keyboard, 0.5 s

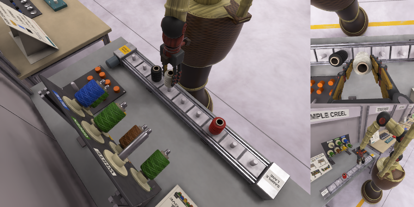R 54 664 532, 0 100 1, 66 0 -75, 54. Base. Camera 820, -2 86 50, 100 2 0

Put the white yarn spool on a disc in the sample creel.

> d1 r2 w3 x14
